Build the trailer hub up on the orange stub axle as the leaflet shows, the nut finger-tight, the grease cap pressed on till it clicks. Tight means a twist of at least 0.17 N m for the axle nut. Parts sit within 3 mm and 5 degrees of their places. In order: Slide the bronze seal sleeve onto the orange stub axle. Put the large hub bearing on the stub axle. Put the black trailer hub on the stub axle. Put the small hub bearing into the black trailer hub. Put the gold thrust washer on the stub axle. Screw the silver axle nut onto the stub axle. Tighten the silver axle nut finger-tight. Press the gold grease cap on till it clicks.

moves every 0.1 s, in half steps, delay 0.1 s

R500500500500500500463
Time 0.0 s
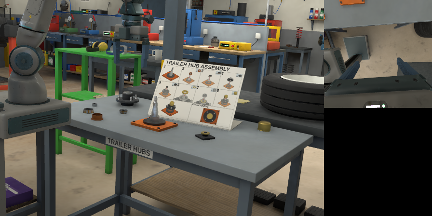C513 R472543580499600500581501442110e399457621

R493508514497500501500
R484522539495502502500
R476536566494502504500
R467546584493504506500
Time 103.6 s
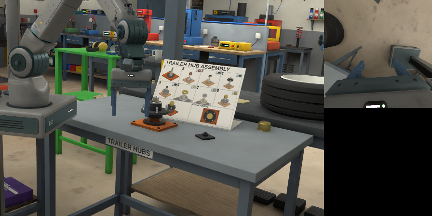C513 R475572520501600499400501498082e431472586

B500500430
B501500436
R501500501 B500500443
B500500450
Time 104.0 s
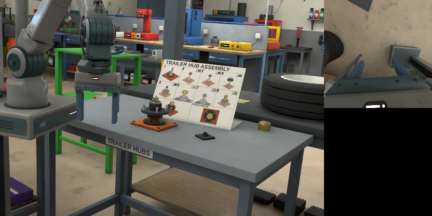C513 R456572500501600499401501517082e424472573

B500500456
B500500463
R503500500 B500500470
B500500478
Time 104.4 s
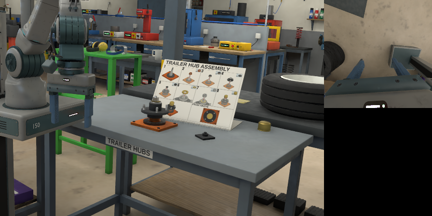C513 R442572490501600499404501529082e419472565

R502500501 B500500486
R503500502
R501500503 B504500499
B512500500
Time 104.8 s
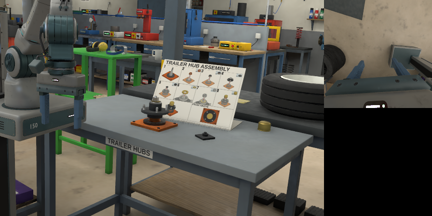C513 R438572487501600499405501532082e416472563

B523500500
B533500500
B543500501
B551500501
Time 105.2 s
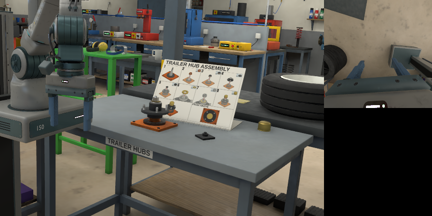C513 R446572482501600499405501532082e423472559

B558500500
B564500500
B569500500
B572500500
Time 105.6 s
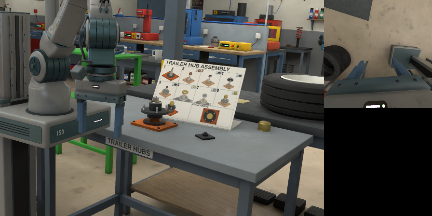C513 R467572471501600499405501532082e443472548

B574500499
B574500499
B573500499
B570500500
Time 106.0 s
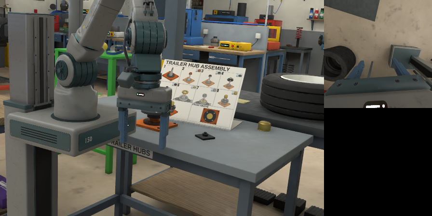C513 R493572456500600499405501532082e469472534

B567500500
B561500500
B554500499
B546500499
